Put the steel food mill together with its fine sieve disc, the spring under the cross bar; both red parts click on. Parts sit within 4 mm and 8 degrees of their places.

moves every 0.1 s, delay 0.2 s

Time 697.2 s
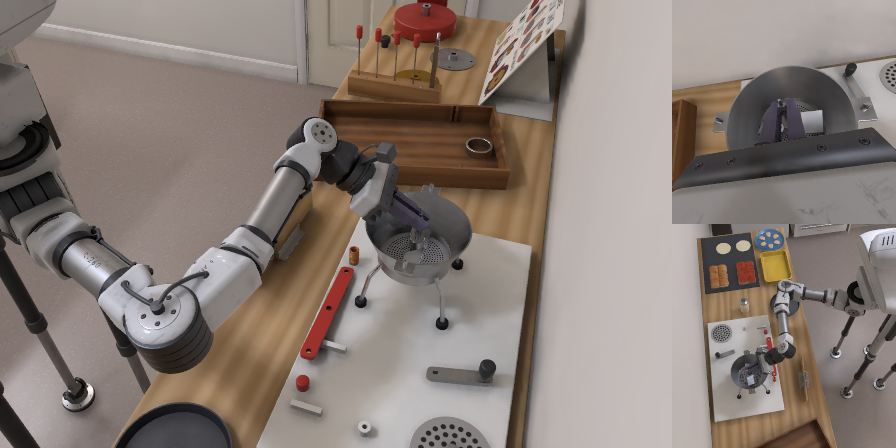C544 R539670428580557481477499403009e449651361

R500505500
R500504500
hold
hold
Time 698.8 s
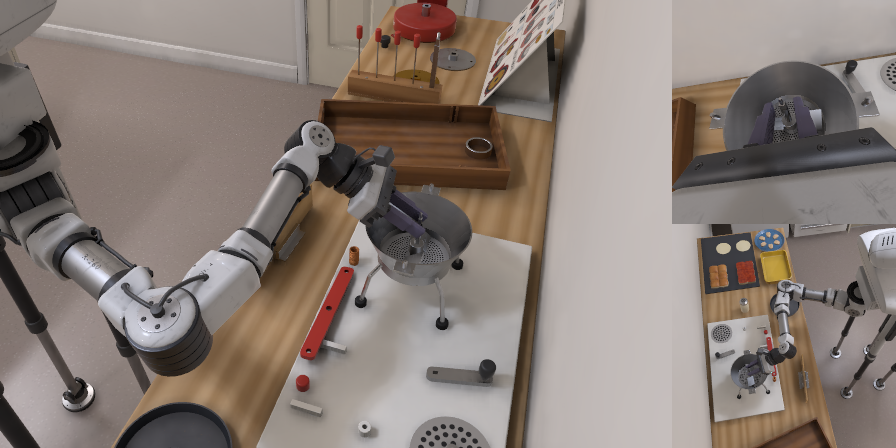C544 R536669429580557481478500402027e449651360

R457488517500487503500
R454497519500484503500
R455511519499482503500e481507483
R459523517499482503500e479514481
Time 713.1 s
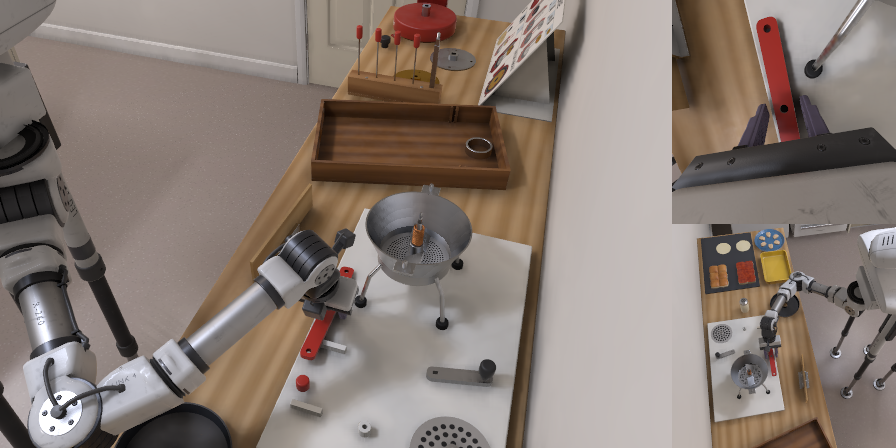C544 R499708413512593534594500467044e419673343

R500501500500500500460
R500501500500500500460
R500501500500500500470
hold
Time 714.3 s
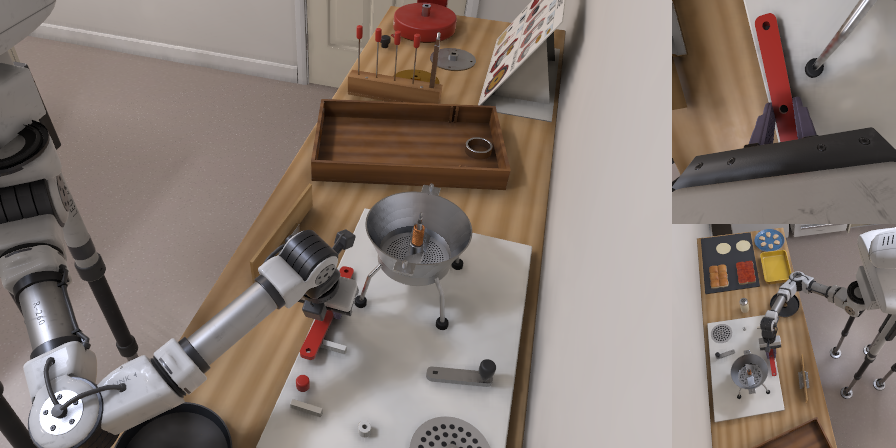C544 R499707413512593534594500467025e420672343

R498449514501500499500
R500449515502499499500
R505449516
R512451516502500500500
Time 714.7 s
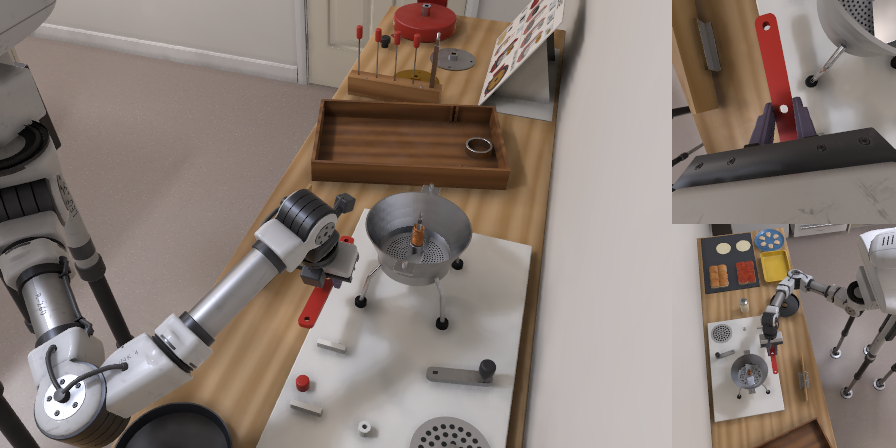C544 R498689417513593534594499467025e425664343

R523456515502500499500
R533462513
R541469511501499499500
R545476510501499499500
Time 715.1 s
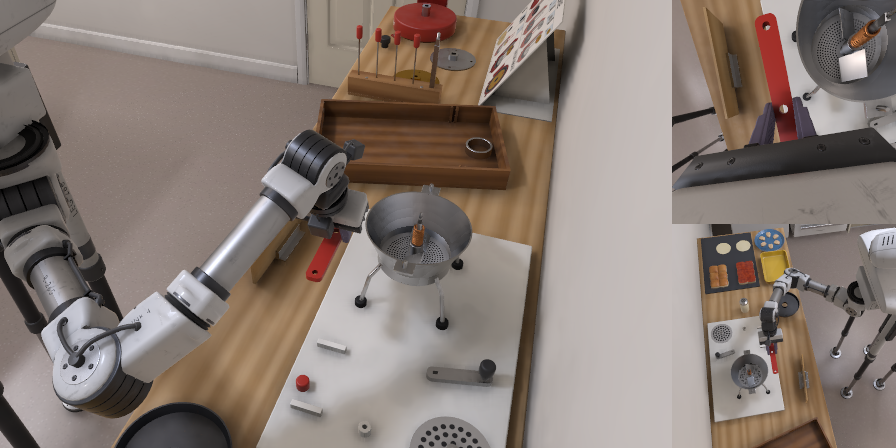C544 R504668423513592537594500467025e434651348

R548480509502500499500
R548484508
R542499506501500499500
R534514504501500499500
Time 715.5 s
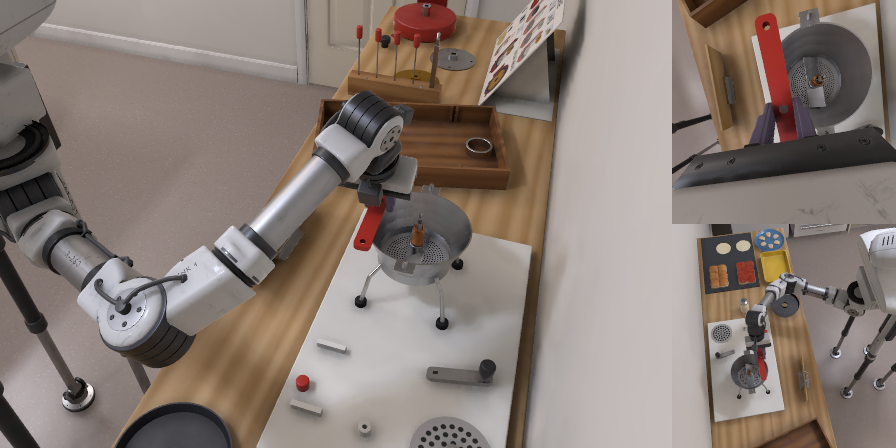C544 R525656427513591539595500468025e450640363

R521521501
R509519500
R502512500
hold
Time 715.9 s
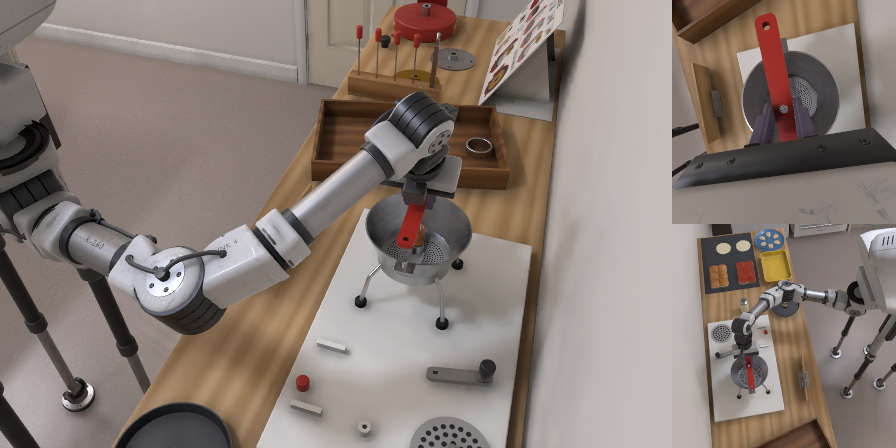C544 R537661429513591540595500468025e454642368

hold
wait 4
R500501500
R501502500500501499500
R501506500
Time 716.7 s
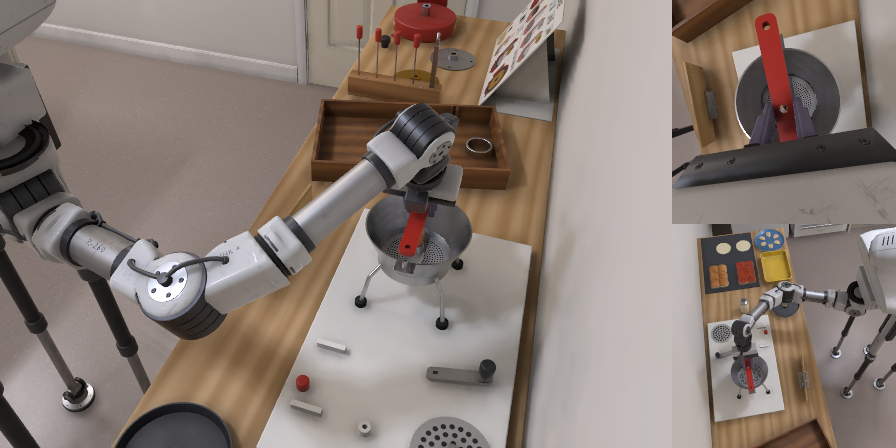C544 R537663429514591540595500468025e454643368

R500510500
R499512500
R500512500
R500510500
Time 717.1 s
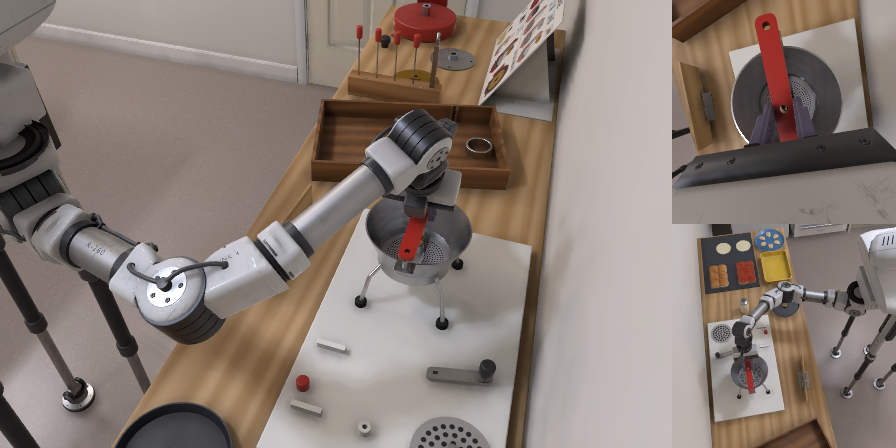C544 R537667429515591540595499467025e454645366

R500509501
R500508501
R500508500
R500506500
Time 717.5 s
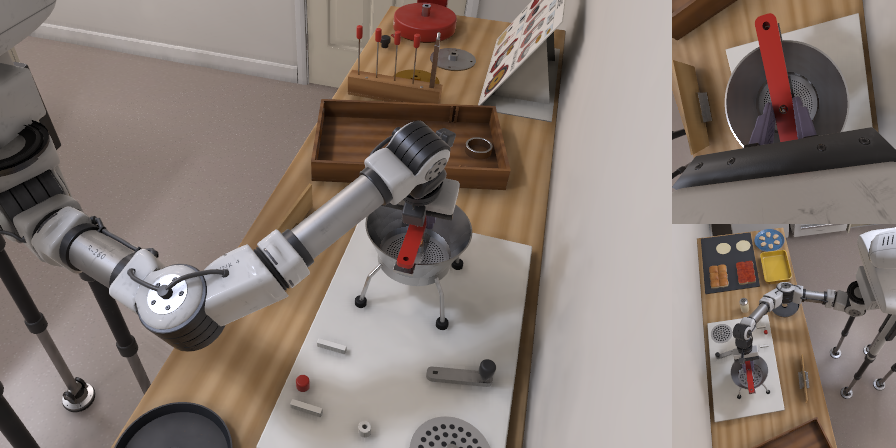C544 R537671429515591539594499467025e453647366

hold
R500500500
hold
hold
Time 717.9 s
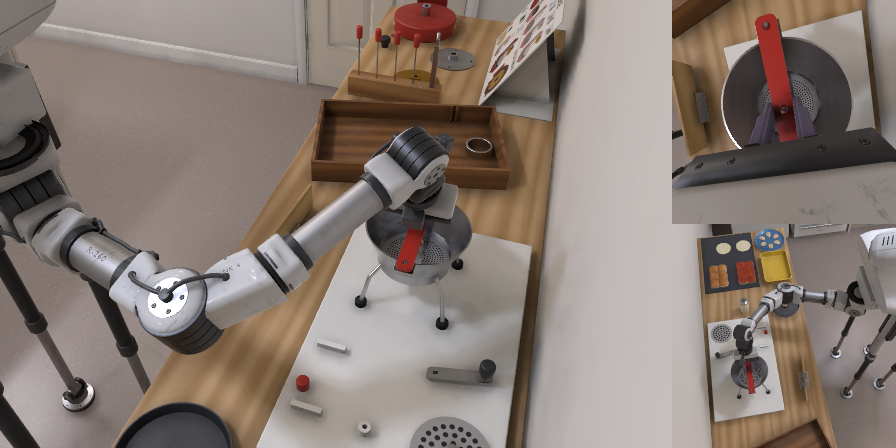C544 R537672429515591540595499468025e453648366

R500504500
R500509500
R501513500500500500500
R501516500
R501516500e499510499
Re500510500
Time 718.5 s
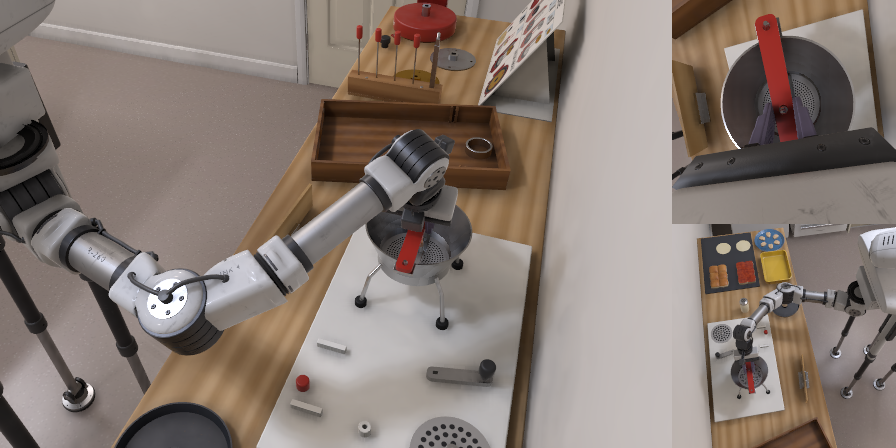C544 R537673430515590541595499467025e453649366

hold
hold
hold
R501509499
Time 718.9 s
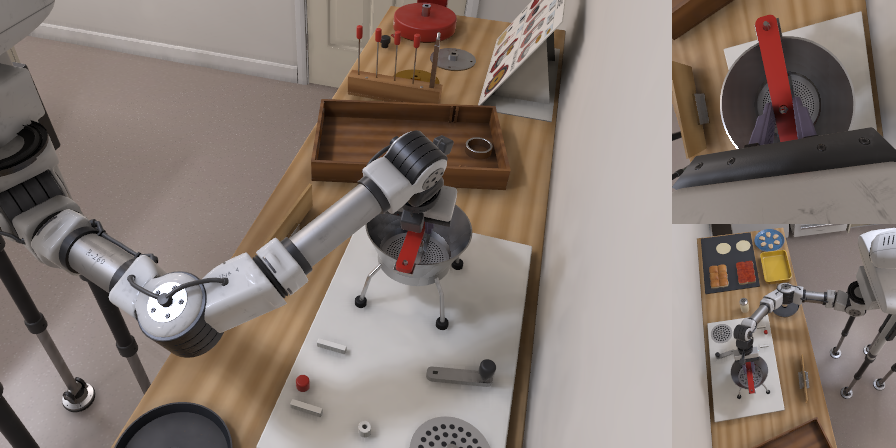C544 R537673430516590541594499467025e453650366

R501504499
R500500499
R500498499
hold
hold
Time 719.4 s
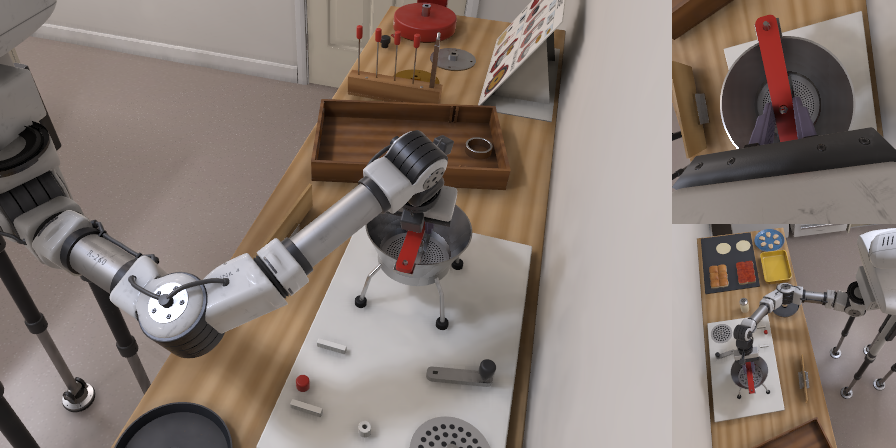C544 R537673430515590541595499467025e453650365

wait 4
R500499499499500501518
hold
R500500499
hold
hold
R500500500
hold
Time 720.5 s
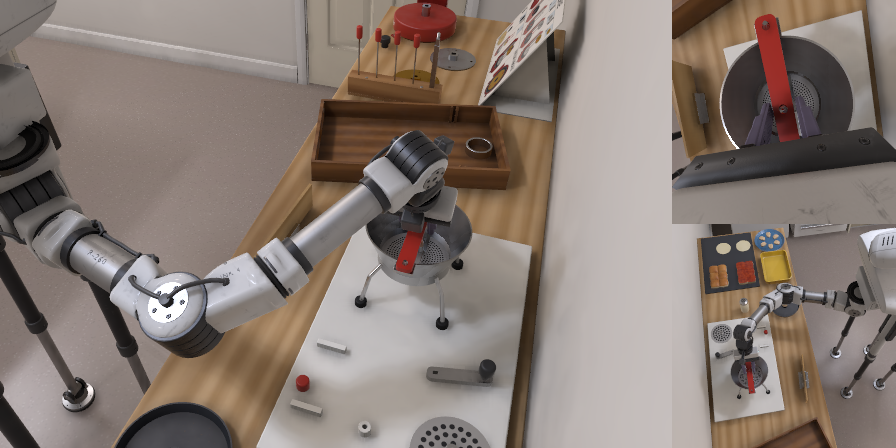C544 R537673429515590540594499467039e453650365

hold
R500490500
R500479498500500500509
R501472489502502498500
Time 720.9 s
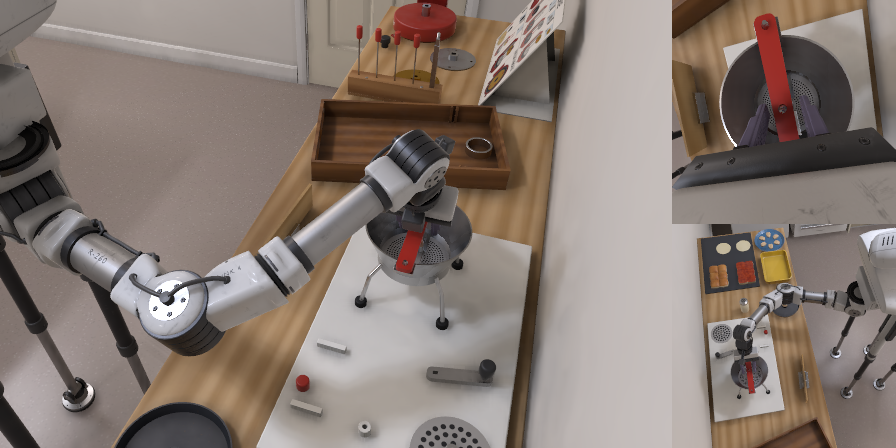C544 R537673429514591540595499467043e453649366

R504473477505503497500
R510482464508505496500
R514495457509506496500
R517506455510507495500
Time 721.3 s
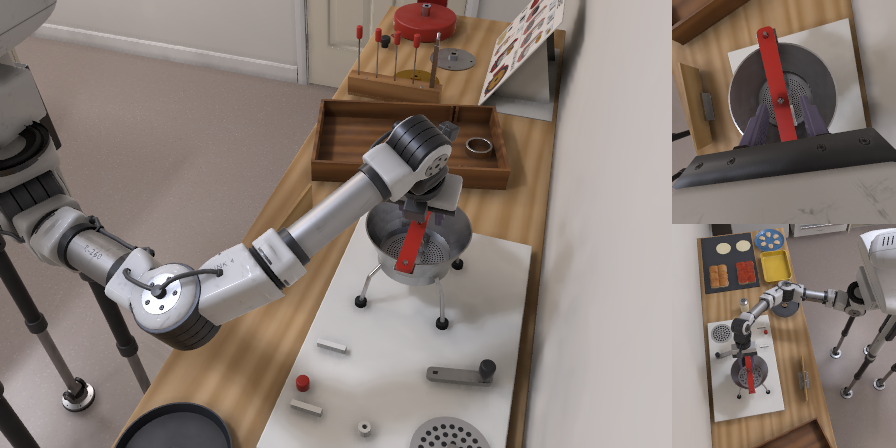C544 R538662423518588544593498464050e451646363

R518512455510506495500
R518517457510506495500
R517522460509507495500
R516529463509507494500
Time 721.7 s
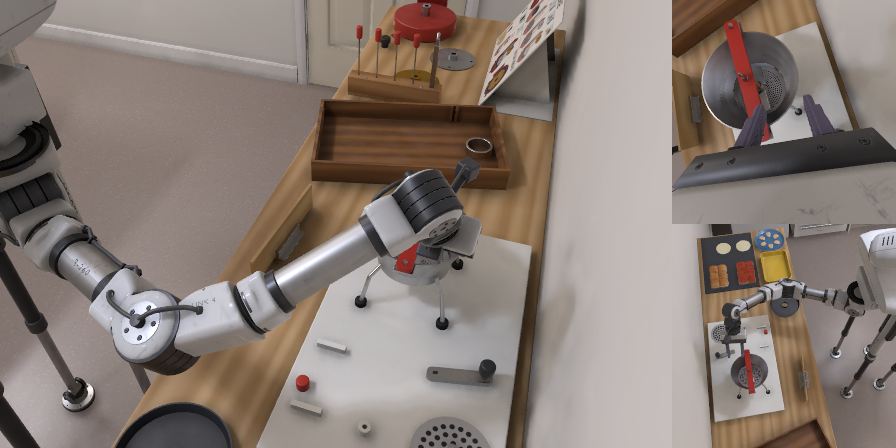C544 R545664404529579554590498456052e446653357

R515533466510507494500
R514536468510507495500
R513537471509506495500
R513536472508506495500
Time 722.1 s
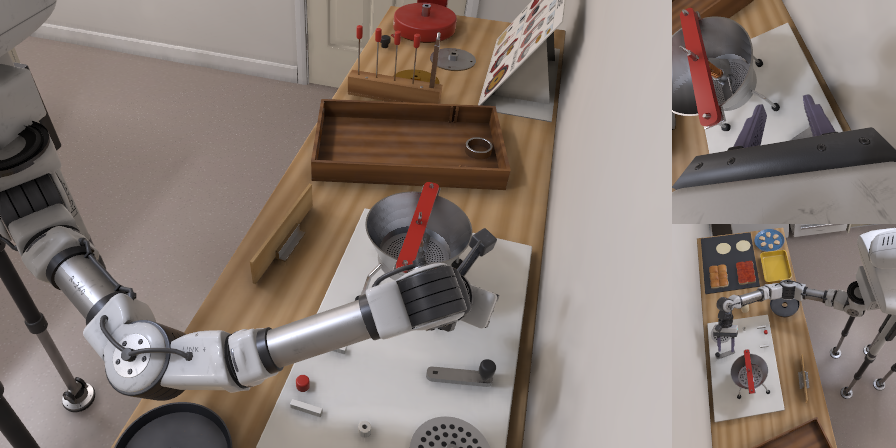C544 R551675390539570560585497448052e442662355

R512533473508506496500
R509526479507505497500
R506518486504503498500
R504508493502502498500
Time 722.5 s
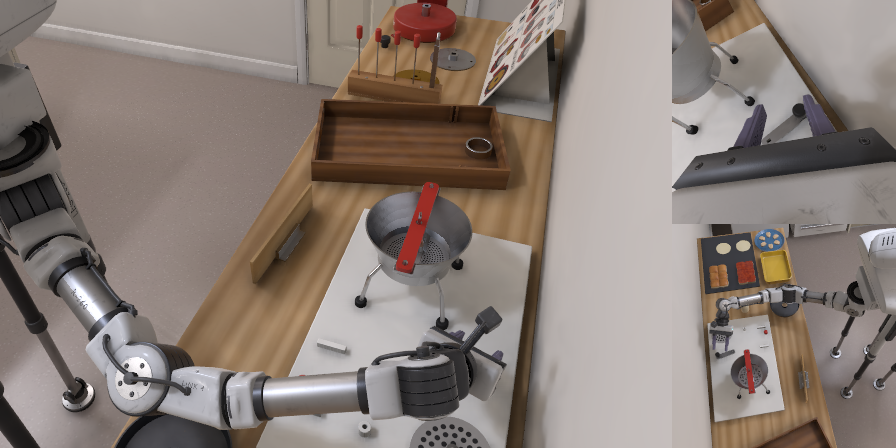C544 R556689378549559564580499440052e441672356

hold
hold
hold
hold
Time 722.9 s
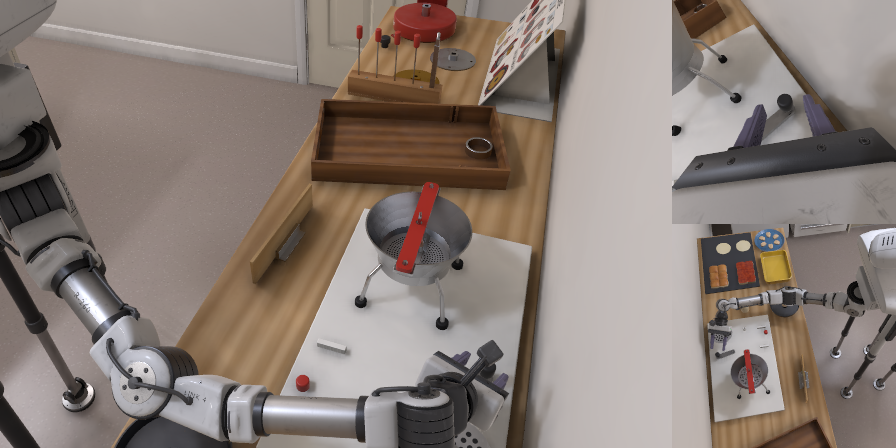C544 R558694374553554565578500438052e441675357

hold
R504507506500499500490
R508515511500498500500
R510519514500497500500
R509516512500497500500
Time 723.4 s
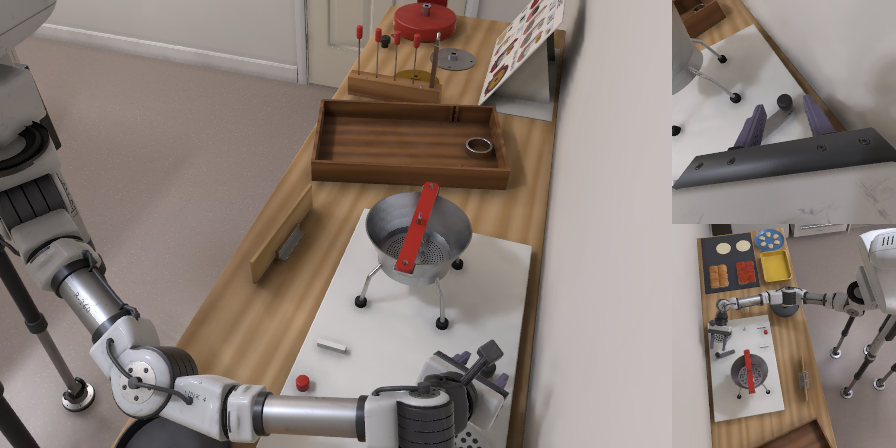C544 R559695375552555565578499438052e441675358

R505509507
R502503502
hold
R500500500500500500460
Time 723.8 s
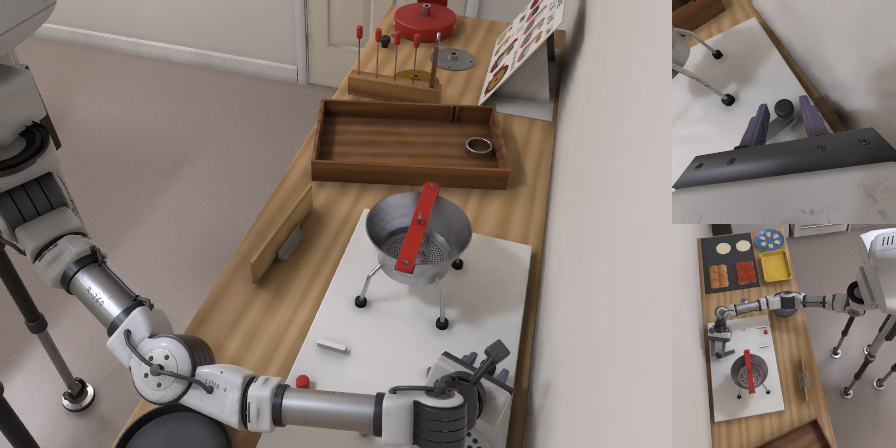C544 R562701380550555568581500441042e446676363

R500500500500500500460
R500500500500500500460
hold
hold
R500500500500500500470
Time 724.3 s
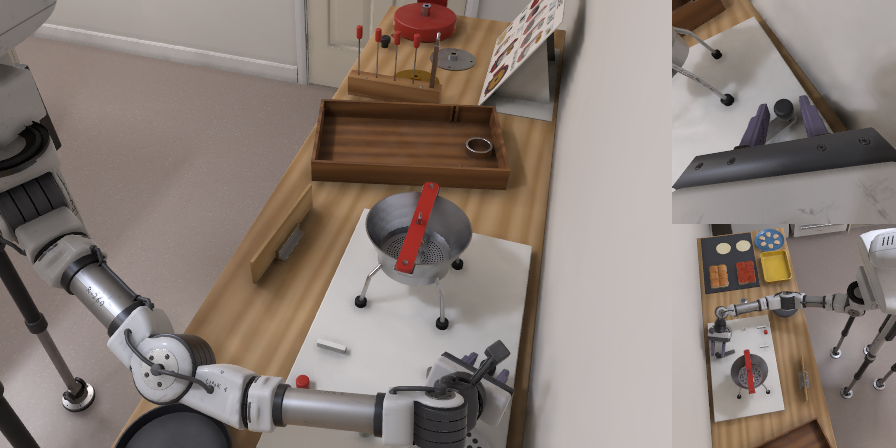C544 R562701379550555567581500441037e446676363

hold
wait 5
R500489500500501500500
R500478500500502500500
R499471501499508500500
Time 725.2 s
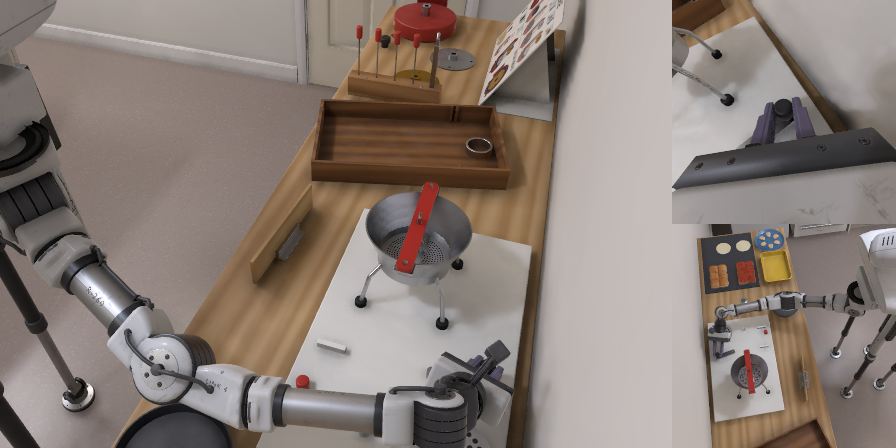C544 R562701379550555567581500441023e446676363

R497471502500514500500
R496471502500517500500e476507481
R496471502500518500500
R496470503500518500500
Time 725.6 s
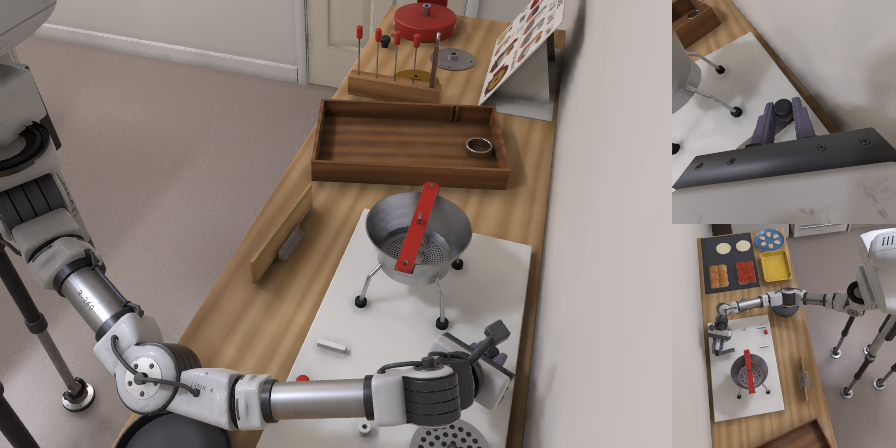C544 R562691380557555561573499432023e441675357

R495471503501519500500
R495471502501519500500
R495471502501519500500
R495470502500518500500
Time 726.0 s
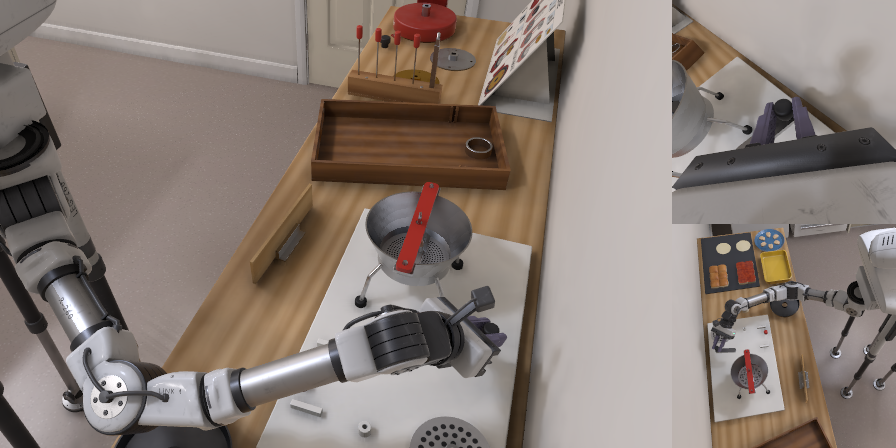C544 R560679381571555544553499415023e432674350

R494471503500518501500
R493473504500519501500e501483497
R492475506500519500500
R491477508500519500500
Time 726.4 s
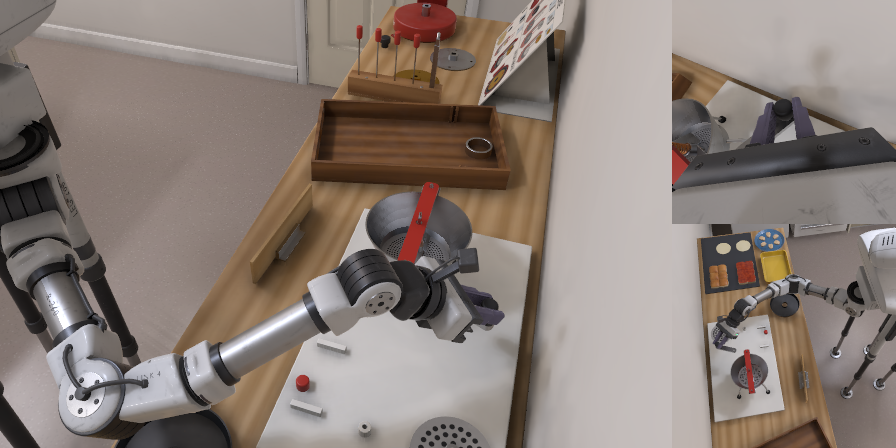C544 R558667382580555523528499404023e429667346

R489479510500519500500
R488482513500519500500
R486485515501519500500
R485487518501519500500
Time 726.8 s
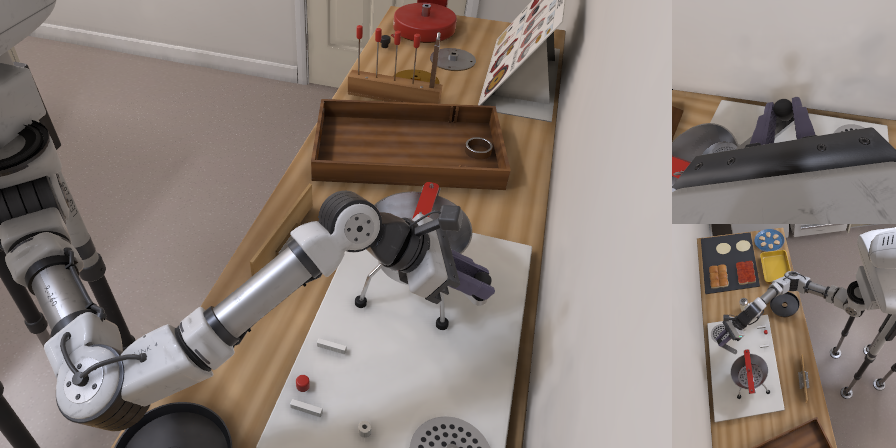C544 R553656386584555497497499400023e432658347

R483488519500519500500
R483489520500519500500
R483489521500519500500
R482490521500519501500e520470519
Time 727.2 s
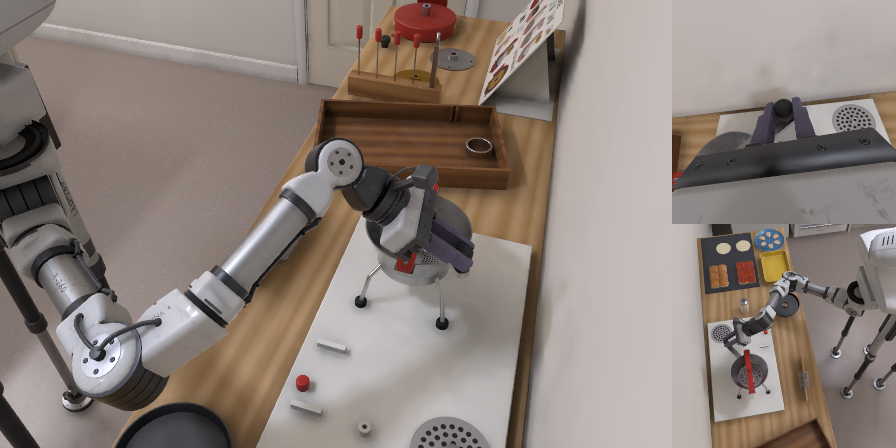C544 R547651392581555477473499404023e438653350

R482491521500518501500e516457520
R482495520500519500500e515459522
R482501518500519500500e515468524
R484508516501518500500e514476523
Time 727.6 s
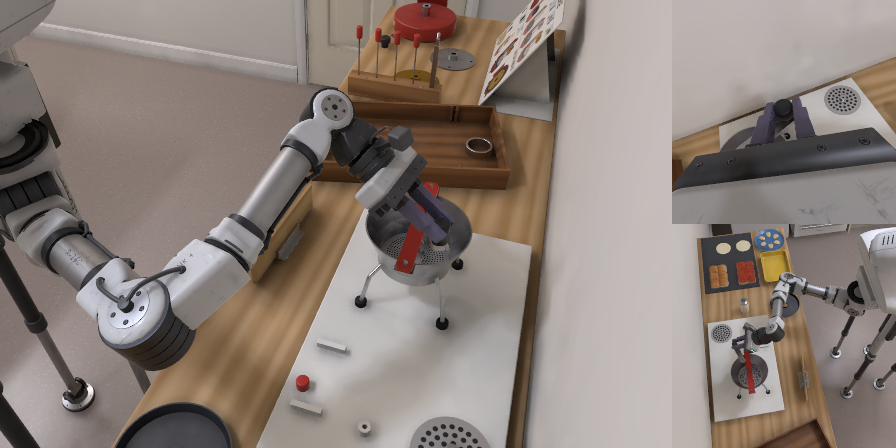C544 R540647401571554456448499414023e446640358

R485514513501516500500e512482521
R490517508500510500500e507486515
R496516504500505500500e502488508
R499510501e500493503
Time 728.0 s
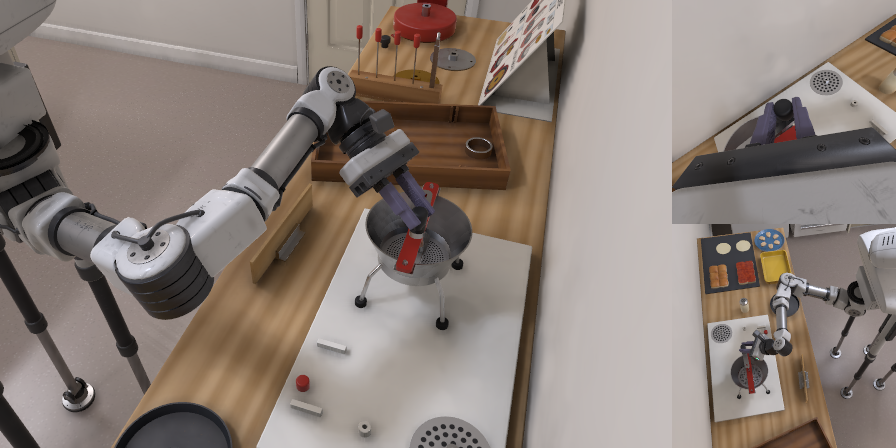C544 R532651408557554438426499432023e452628369

hold
R500501500
hold
R500500500
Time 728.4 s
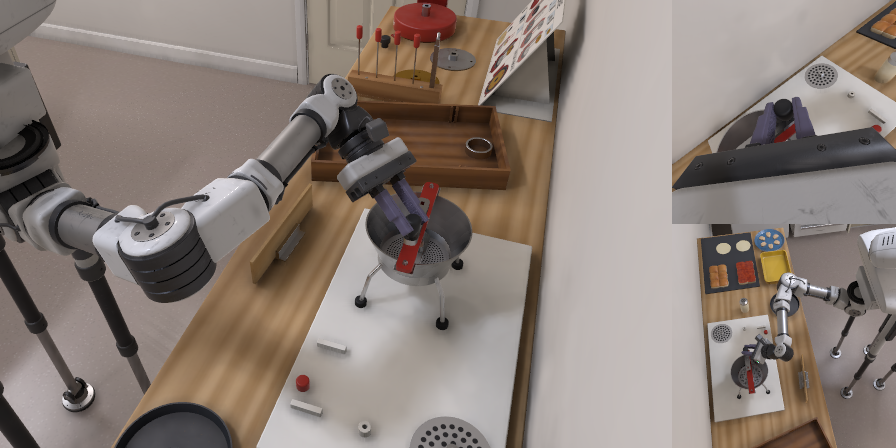C544 R532654409555554437425500434023e452626369

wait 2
R500501500
R499503500e498495500
R499504500e497490501
R499504499e498491502
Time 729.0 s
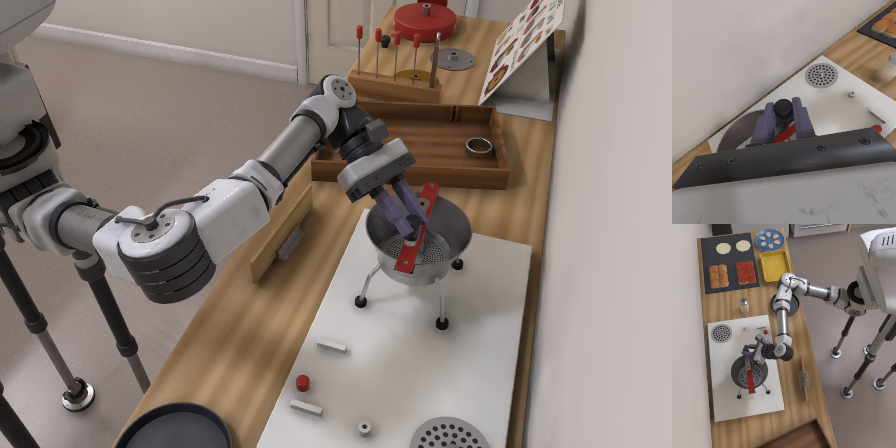C544 R532655409555555437425499434023e452626369

R500505500e499495501
R500506500
R500505500
R500504500
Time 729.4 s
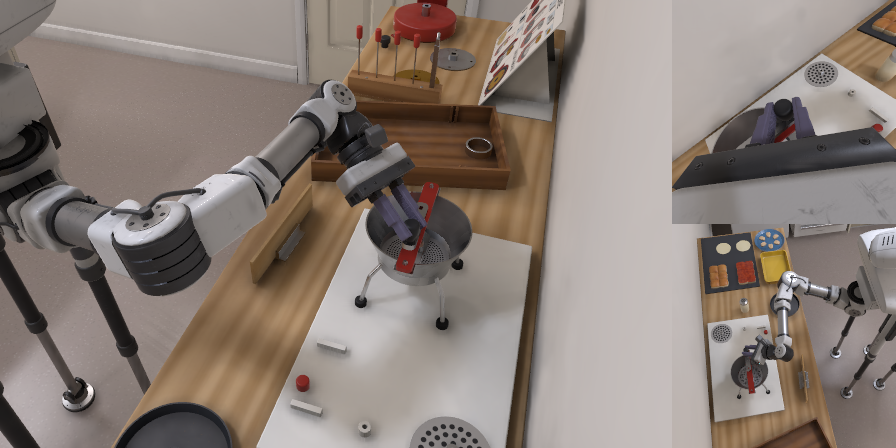C544 R532657408555555437425499434023e451623369

R500504500
R500505500
R500505500
R500505500
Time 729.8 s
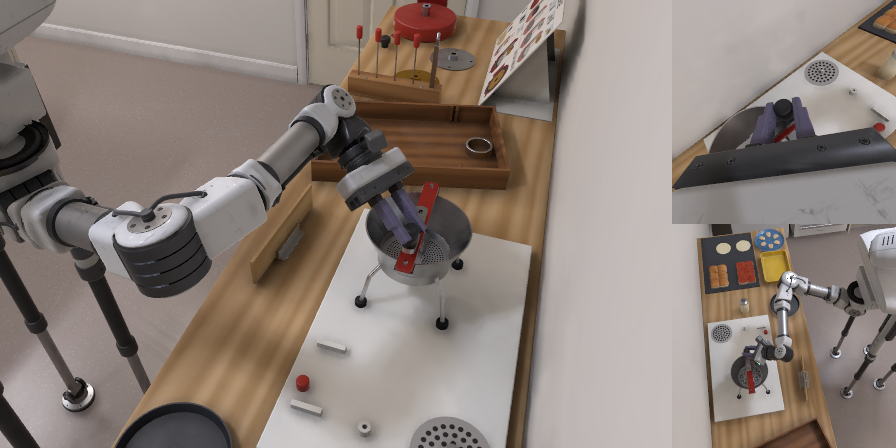C544 R532659408555555437425500434023e451624369

R500506500
R500506500
R500504500
hold
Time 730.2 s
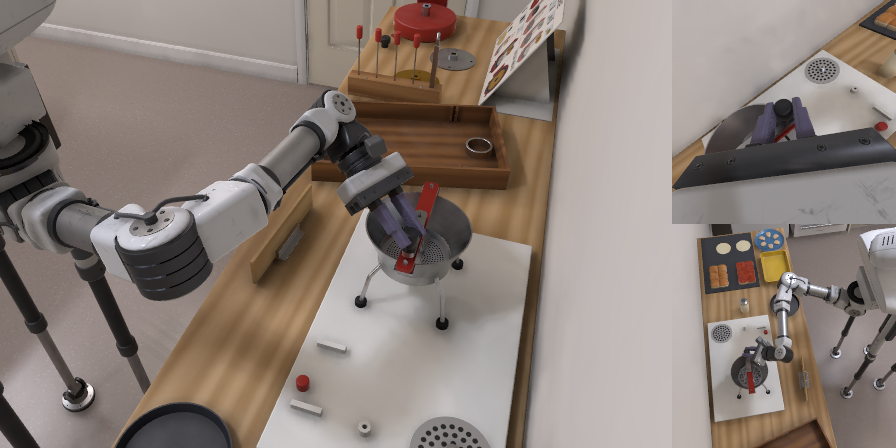C544 R532661408555555437425499434023e451625369

hold
hold
R500500500499500500518
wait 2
R500500500
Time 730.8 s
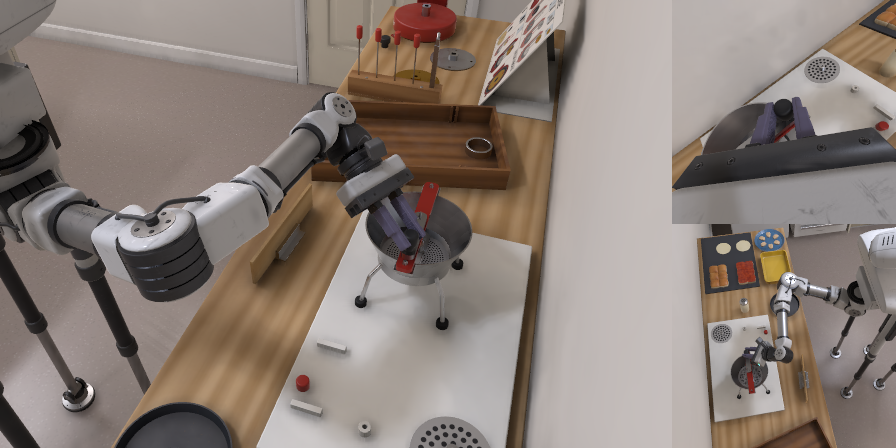C544 R532662409555554437425499434023e452625369

hold
hold
hold
hold
R494492506
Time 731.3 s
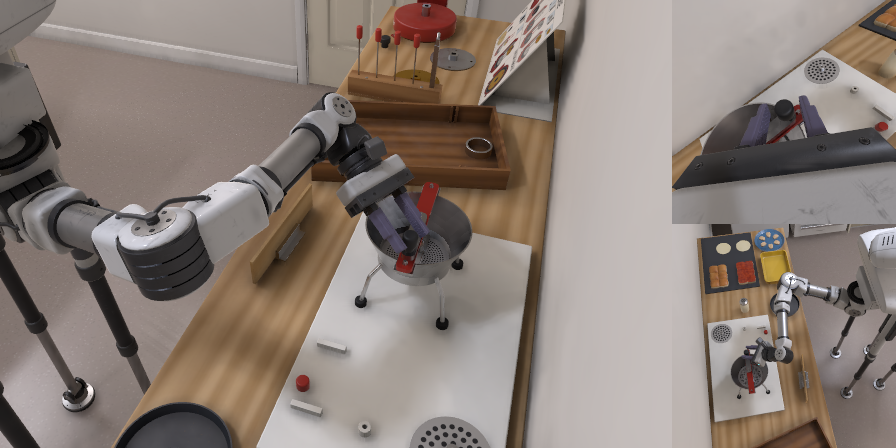C544 R532662409555554436425499434041e452625369

R486486512501501500508
R473488512e493479502
R463497505500502500500e488479496
R458511492500503500500e485490486
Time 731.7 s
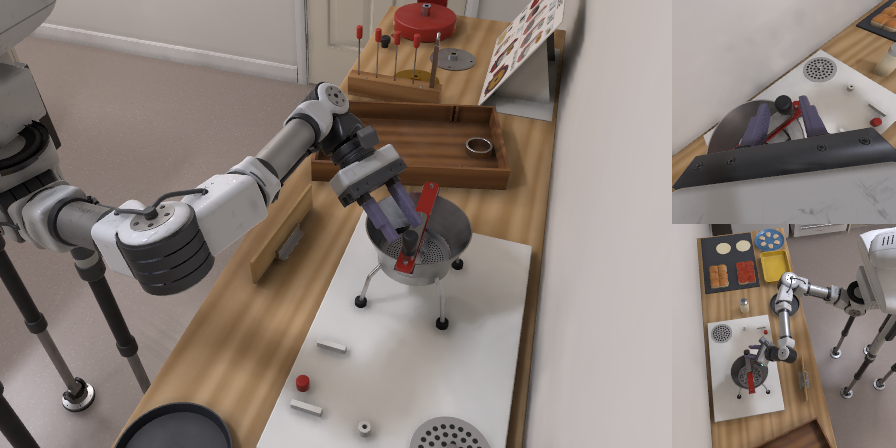C544 R526658412555555437424500434041e451621370

R460524481501504501500e481492482
R464531473502504501500e478496478
R466534471501504501500
R470537470501504502500
